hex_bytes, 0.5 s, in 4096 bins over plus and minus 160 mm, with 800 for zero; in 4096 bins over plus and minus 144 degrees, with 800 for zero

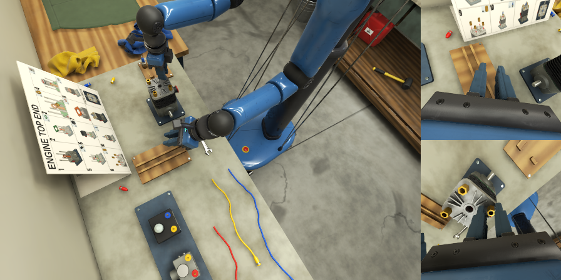R -153 681 561, 0 100 0, 15 0 99, 19. L -120 725 314, -76 64 4, 5 0 100, 20. Base. Camera 853, 3 92 40, 100 -3 0

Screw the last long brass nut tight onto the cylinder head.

800800807800800804EC9800800800800800800C8B800800800
